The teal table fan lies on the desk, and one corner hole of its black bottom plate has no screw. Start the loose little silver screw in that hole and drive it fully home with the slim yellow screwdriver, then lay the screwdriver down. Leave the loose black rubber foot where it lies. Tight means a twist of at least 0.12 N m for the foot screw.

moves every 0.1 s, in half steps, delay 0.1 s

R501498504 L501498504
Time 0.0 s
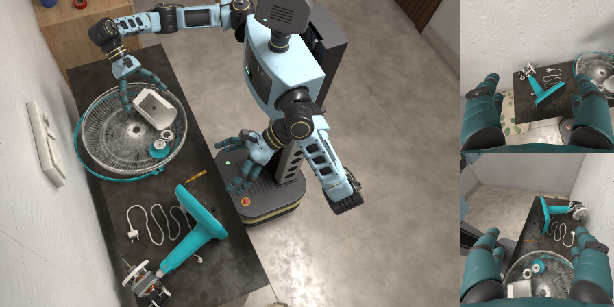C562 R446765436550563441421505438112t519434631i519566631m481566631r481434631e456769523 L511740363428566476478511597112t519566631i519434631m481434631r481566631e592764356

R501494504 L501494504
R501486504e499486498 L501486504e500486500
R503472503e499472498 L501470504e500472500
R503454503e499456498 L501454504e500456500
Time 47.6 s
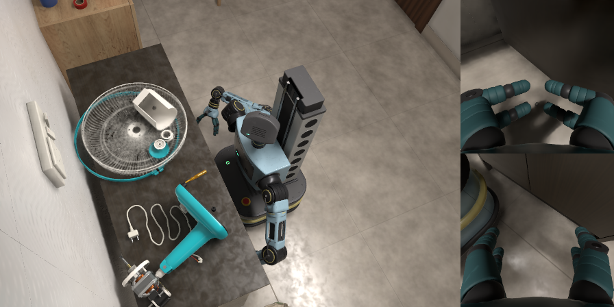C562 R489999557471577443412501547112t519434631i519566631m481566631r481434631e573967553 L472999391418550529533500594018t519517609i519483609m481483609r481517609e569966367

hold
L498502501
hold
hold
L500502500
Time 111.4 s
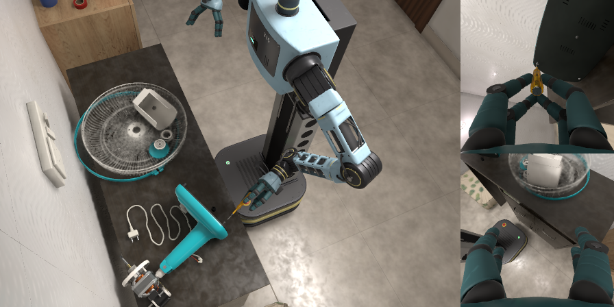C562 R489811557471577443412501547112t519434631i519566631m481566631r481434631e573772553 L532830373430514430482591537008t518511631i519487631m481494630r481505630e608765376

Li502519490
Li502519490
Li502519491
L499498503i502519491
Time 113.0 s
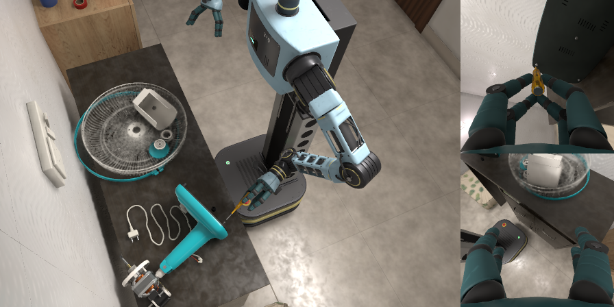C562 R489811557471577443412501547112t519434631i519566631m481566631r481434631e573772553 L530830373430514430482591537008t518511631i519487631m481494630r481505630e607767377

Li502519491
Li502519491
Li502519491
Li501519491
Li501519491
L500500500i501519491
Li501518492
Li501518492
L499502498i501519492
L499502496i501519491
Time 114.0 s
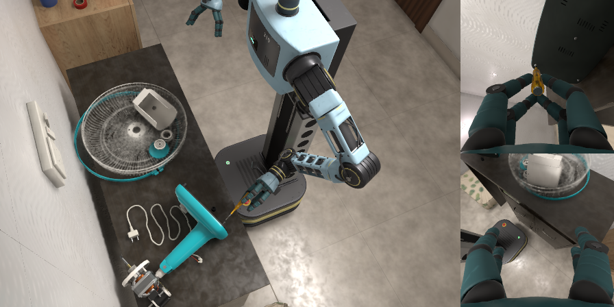C562 R489811557471577443412501547112t519434631i519566631m481566631r481434631e573772553 L530831373430514430482591537008t518511631i519487631m481494630r481505630e607767377

Li501519491
L497500497i501519491
L497500497i501519491
L496500495i501519491
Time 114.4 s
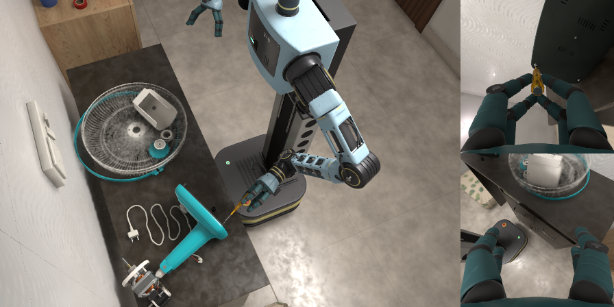C562 R489811557471577443412501547112t519434631i519566631m481566631r481434631e573772553 L530831372430514430482591537008t518511631i519487631m481494630r481505630e607767377

Li501519491
L497502497i501519491
L497502497i501519491
hold
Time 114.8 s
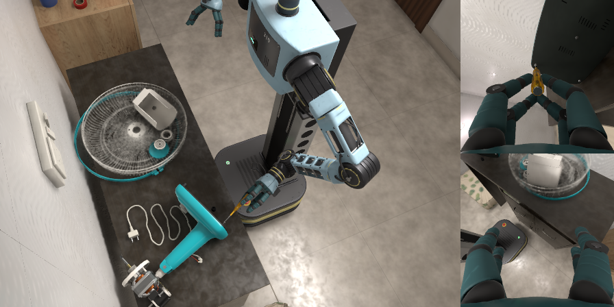C562 R489811557471577443412501547112t519434631i519566631m481566631r481434631e573772553 L529831372430514430482591537008t518511631i519487631m481494630r481505630e607767377

L499500496
L499500496
L496500495
L496502495
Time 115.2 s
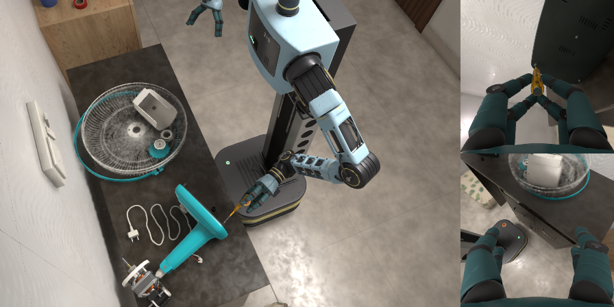C562 R489811557471577443412501547112t519434631i519566631m481566631r481434631e573772553 L529831371430514430482591537008t518511631i519487631m481494630r481505630e607767377

Lt500486494i501522489m500518490r500482490
L498500501t500484492i501525487m500521488r500479487
Li501525487
Li501525487
Li501525487
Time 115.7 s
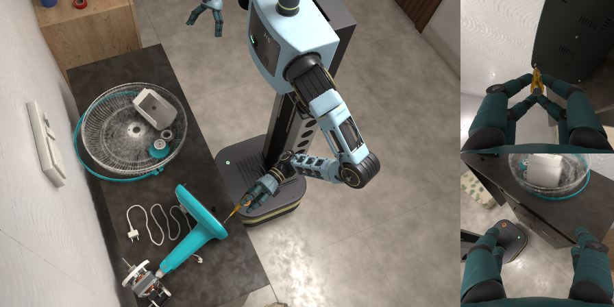C562 R489811557471577443412501547112t519434631i519566631m481566631r481434631e573772553 L529831372430514430482591537007t518511631i519487631m481495630r481505630e607767377

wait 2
L497500497t501489496i501519492m500514493r500486493
L494502496i501519492
Li501519491
Lt500486494i501522489m500518490r500482490
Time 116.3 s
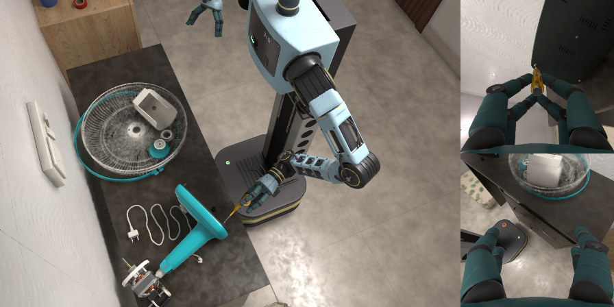C562 R489811557471577443412501547112t519434631i519566631m481566631r481434631e573772553 L529831372430514430482591537008t519511631i519487631m481494630r481505630e607767377

Lt500484492i501525486m500521487r500479487
L495500493t500481491i501528484m500524485r500476485
Lt500479489i501531482m500527482r500473482
L496500495t500477488i501534479m500529480r500471479
L495500493492502490500t500477487i501535477m500530478r500469477
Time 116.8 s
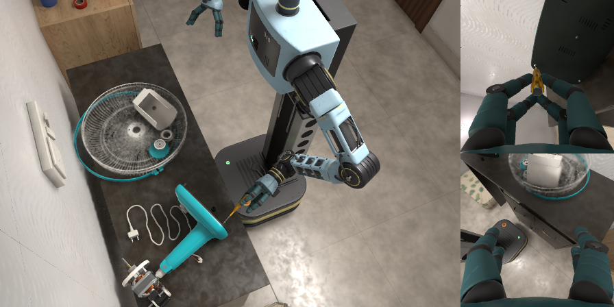C562 R489811557471577443412501547112t519434631i519566631m481566631r481434631e573772553 L529831371430514430482591537007t519511631i519488631m481495630r481505630e607767377

L495498493476504475500i501535477
L497492491452510449500i501535477
L497490491426514425500
L495484491409518405500
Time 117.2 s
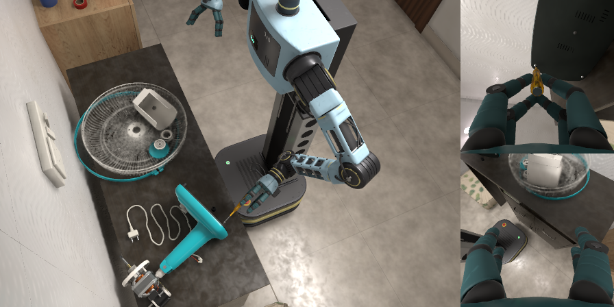C562 R489811557471577443412501547112t519434631i519566631m481566631r481434631e573772553 L529831371430514430493596527007t519510631i519488631m481495630r481505630e607766376

L493482492398520394500
L492482494394522389500
L489484498392522388500
L485486501392522388500
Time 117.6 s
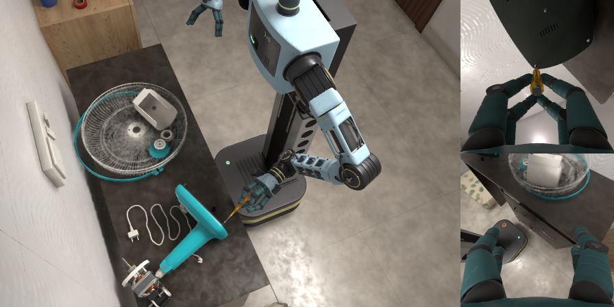C562 R489811557471577443412501547112t519434631i519566631m481566631r481434631e573772553 L529828371430515430550580467007t519510631i519488631m481495630r481505630e606764374

L482486502392522388500
L481490505392522388500i501535477e486502490
L481494507392522388500i501535477
L481496507392524388500i501535477
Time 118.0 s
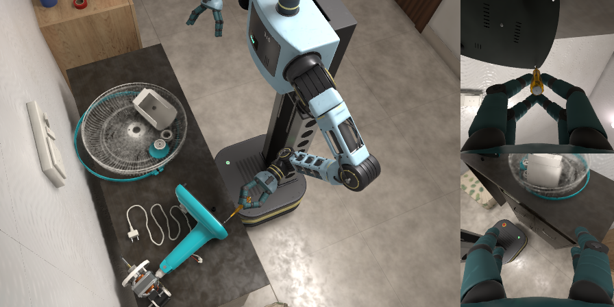C562 R489811557471577443412501547112t519434631i519566631m481566631r481434631e573772553 L527826372430515430571508430007t519510631i519488631m481495630r481505630e604764372

L481500507392524388500i502535477
L482504509392524388500i502535477
L482512509390522389500i502535477
L484516508390522389500i502535477
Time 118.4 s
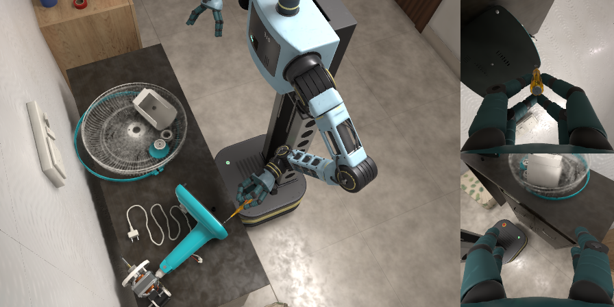C562 R489811557471577443412501547112t519434631i519566631m481566631r481434631e573772553 L525826374430515430542430443007t519510631i519488631m481495630r481505630e603766373

L489516504392524390500i502535477
L492518501392524388500i502535477
L494520500392524388500i502535477
L497520497392524388500i502535477
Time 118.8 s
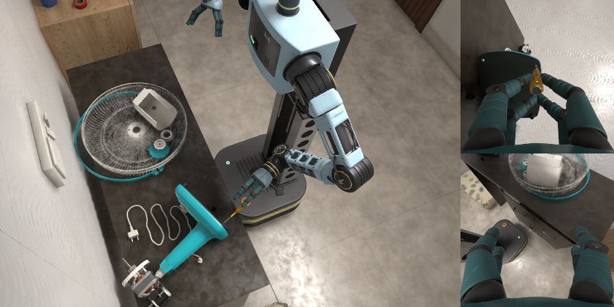C562 R489811557471577443412501547112t519434631i519566631m481566631r481434631e573772553 L524828375430515430484401496007t519510631i519488631m481495630r481505630e601769374

L500520494392524388500i502535477
L503516490394524387500i502535477e487502492
L504518488392522388500i502535477e487500492
L505514485392522388500i502535477
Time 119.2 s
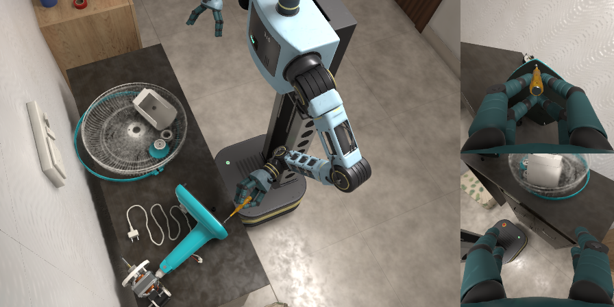C562 R489811557471577443412501547112t519434631i519566631m481566631r481434631e573772553 L525831375430514430436442552007t519510631i519488631m481495630r481505630e600770374

L508510482392524388500i502535477
L507506483401522397500i503535477
L505504485418518413500i503535477
L502502489442512438500i503535477
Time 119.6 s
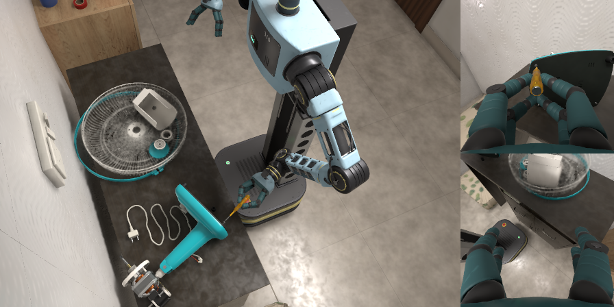C562 R489811557471577443412501547112t519434631i519566631m481566631r481434631e573772553 L527832374430514430431512571007t519510631i519488631m481495630r481505630e599769373

Lt499477488i503535477
L497500492485504482500i503535477
Li503535477
Li503535477
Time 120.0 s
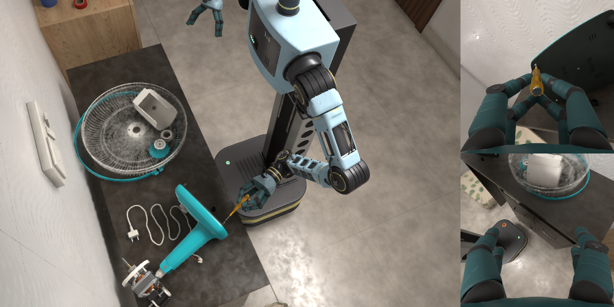C562 R489811557471577443412501547112t519434631i519566631m481566631r481434631e573772553 L528833373430514430442547567007t519510631i519488631m481495630r481505630e599768372

Li503535477
L494500496503500501500i503535477
L495500498510498511500i503535477
L496500501519496519500i503535477
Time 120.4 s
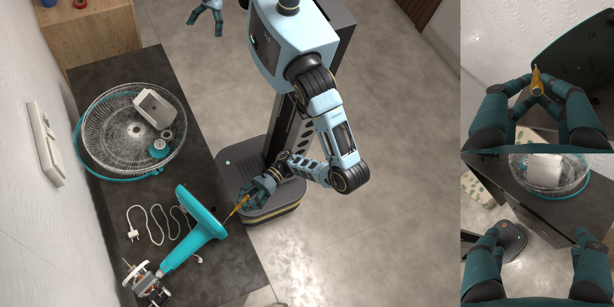C562 R489811557471577443412501547112t519434631i519566631m481566631r481434631e573772553 L528833373430514430442546567007t519510631i519488631m481495630r481505630e599768372

L500500506518496519500i503535477
L504500511514496514500i503535477
L505500513521496522500i503535477
L500498513536492536500t499482491i504529484m500524485r500476485
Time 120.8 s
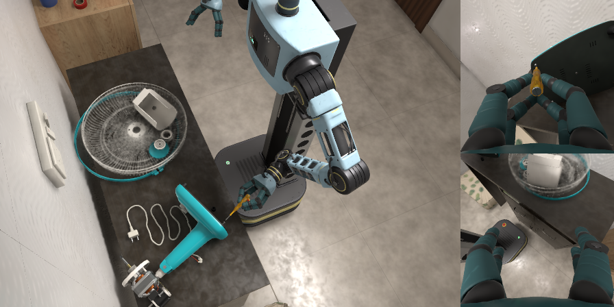C562 R489811556471577443412501547112t519434631i519566631m481566631r481434631e573772553 L528833374430514430437533570007t518510631i519488631m481495630r481505630e599769373

L494498513561488563500t499488495i504520490m500515491r500484491
L488496513581482584500i504520490
L487494511595480600500t500486494i504524488m500519489r500481489
L484490510602478606500t500483492i504527485m500523486r500478486
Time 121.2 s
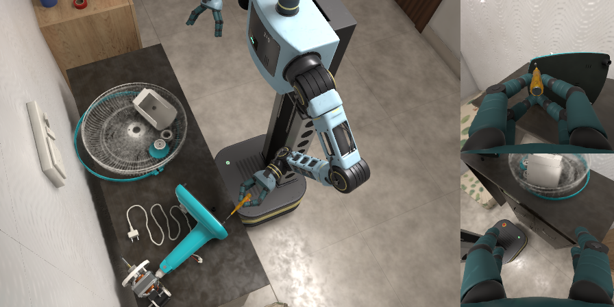C562 R489811557471577443412501547112t519434631i519566631m481566631r481434631e573772553 L527832376430514430429478567008t517511631i519487631m481494630r481505630e600770374

L488486508604478607500t501481491i504530483m500525484r500475484
L489484506604478607500t501479489i504533480m500528481r500472481
L491480505604478607500t500477487i503536477m500531478r500470478e503494497
L494480502602478608500i503536477
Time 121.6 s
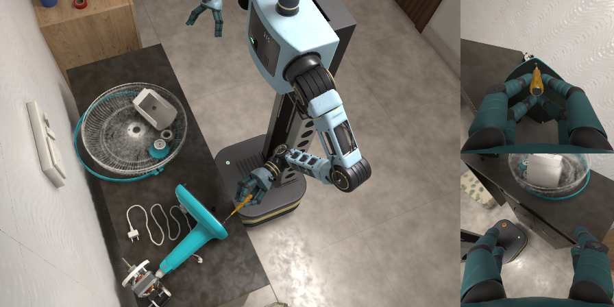C562 R489811557471577443412501547112t519434631i519566631m481566631r481434631e573772553 L525830377430515430457413525007t518510631i519487631m481495630r481504630e601769375

L497480499603478610500i503536476
L502482495603478610500i503536477
L503482490605478609500i503535477
L507484489604478607500i503536477
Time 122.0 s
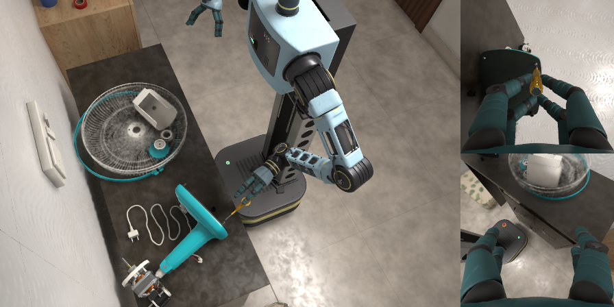C562 R489811557471577443412501547112t519434631i519566631m481566631r481434631e573772553 L525827377430514430515407466007t517510631i519487631m481495630r481505630e602768374

L508486487604478607500i503536477
L512490487604478607500i503536477
L512494487603478610500i503536477
L514500486603478610500i503536477
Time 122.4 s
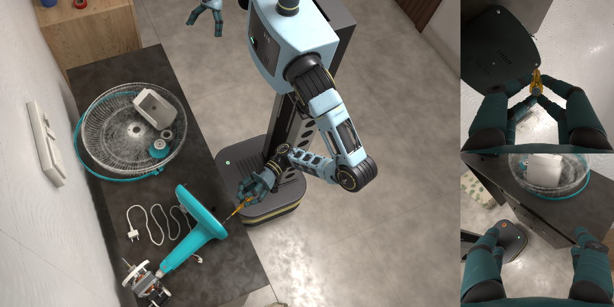C562 R489811557471577443412501547112t519434631i519566631m481566631r481434631e573772553 L527825375430515430562464430007t517510631i519487631m481495630r481505630e604765373

L514504486603478610500t501478488i503536477e504490494
L515506488604478607500i503536477
L511510490604478607500i503536477
L510514492604478607500i503536476
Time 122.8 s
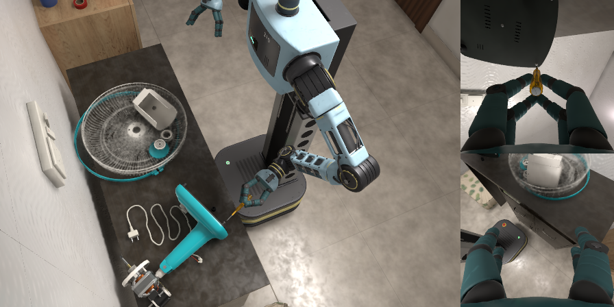C562 R489811557471577443412501547112t519434631i519566631m481566631r481434631e573772553 L529825372430514430568545442007t518510631i519487631m481495630r481505630e605763373

L509518495605478609500i503536476
L508518497605478609500i503536476
L504520501605478609500i503536477
L501520502602480606500i503536477
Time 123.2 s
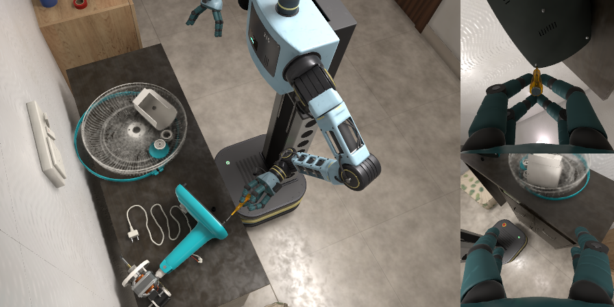C562 R489811557471577443412501547112t519434631i519566631m481566631r481434631e573772553 L530828372430514430527596493007t518510631i519487631m481495630r481505630e606765375

L499518504588482592500i503536476
L498512505571486572500i503536476
L497508503550490550500i503536476
L497504503533494533500i503536476
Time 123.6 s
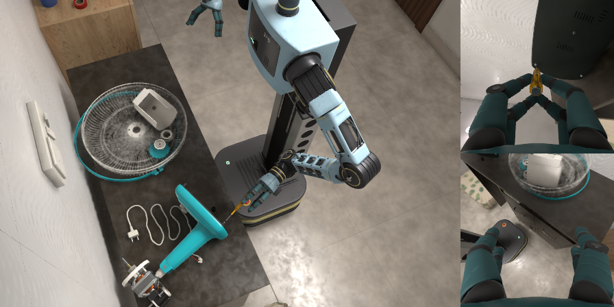C562 R489811557471577443412501547112t519434631i519566631m481566631r481434631e573772553 L530831372430514430483592536007t518510631i519487631m481495630r481505630e607767377

L497502503517496517500i502536476
Lt500480490i503533480m500527482r500472481
Lt500486494i503525487m500520489r500480489
Lt500490496i503519491m500514493r500486493
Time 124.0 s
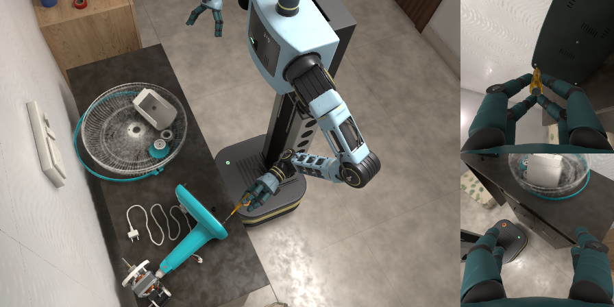C562 R489811557471577443412501547112t519434631i519566631m481566631r481434631e573772553 L530831373430514430475587543007t518510631i519487631m481495630r481505630e607767377

Li503519491
Li503519491
Li503519491
L499500498501500502500i503519491
Li503519491
Li503519491
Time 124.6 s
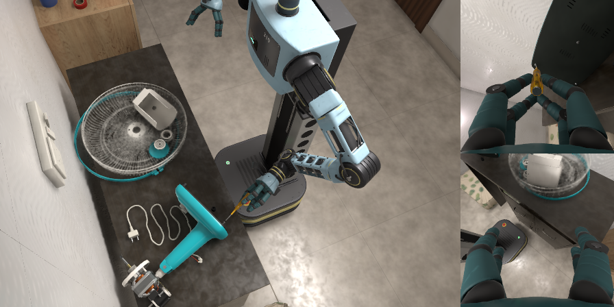C562 R489811557471577443412501547112t519434631i519566631m481566631r481434631e573772553 L530831373430514430475587543008t518511631i519487631m481494630r481505630e607767377

Li503519491
Li503519491
L497500499i503519491
Li503519491
L497498497i503519491
Li503519491
L497498499i503519491
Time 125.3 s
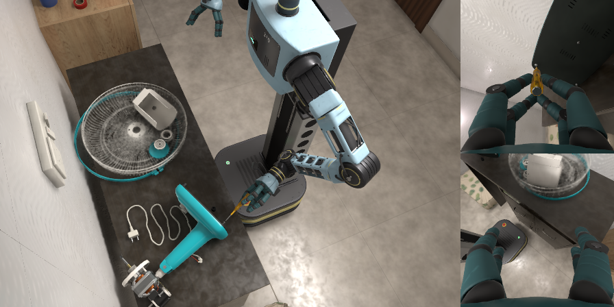C562 R489811557471577443412501547112t519434631i519566631m481566631r481434631e573772553 L530831372430514430474587543008t518511631i519487631m481494630r481505630e607767377

Li503519491
Li503519491
Li503519491
Li503519491
Li503519491
Li503519491
Li503519491
L497502497i503519491
L496502495i503519491
L493502492i503519491
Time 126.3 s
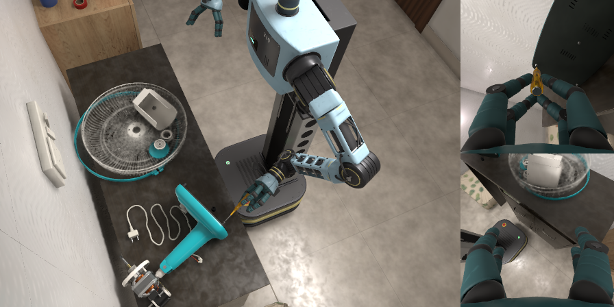C562 R489811557471577443412501547112t519434631i519566631m481566631r481434631e573772553 L529831372430514430474587543008t518511631i519487631m481494630r481505630e607767377

L493502492i503519491
Li503519491
Li503519491
Lt500486494i502522489m500518490r500482490
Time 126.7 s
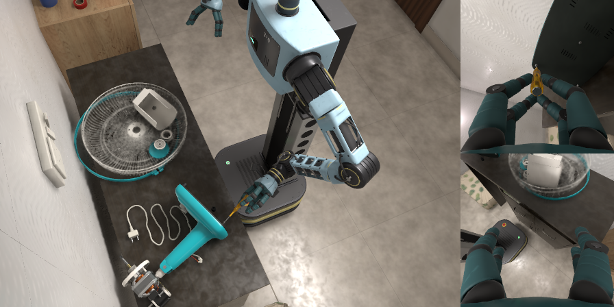C562 R489811557471577443412501547112t519434631i519566631m481566631r481434631e573772553 L529831371430514430474587543008t518511631i519487631m481494630r481505630e607767377

Lt500484492i502526486m500521487r500479487
Lt500482491i502529484m500524485r500476485
Lt500480490i502532481m500527482r500473482
L497500497t500477487i502536476m500531478r500469477
Li502536476
L494500496i502536476
L494502496t500478488i502536476m500530478
L494502494i502536476
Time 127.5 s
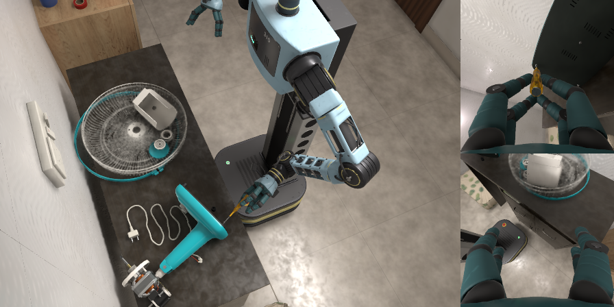C562 R489811557471577443412501547112t519434631i519566631m481566631r481434631e573772553 L529831371430514430474587543007t518510630i519487631m481495630r481505630e607767377

L497500499i502536476
Li502536476
Li502536476
Lt501478488i502536476
